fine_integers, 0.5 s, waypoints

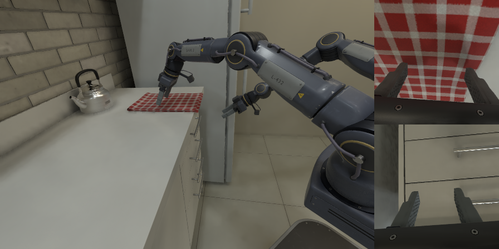R 675 -2 32, 58 58 -57, -71 71 0, 51. L 760 313 185, 34 29 -89, -65 76 0, 84. Camera 21 639 477, 75 -45 -48, -55 -83 -8
67466,-156,3234,-8480,20450,4371,5051,75979,31287,18451,-9283,25285,2230,8400

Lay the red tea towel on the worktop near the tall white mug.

67460,-165,3231,-8484,20455,4365,5051,75391,31172,15742,-9289,25289,2222,8400
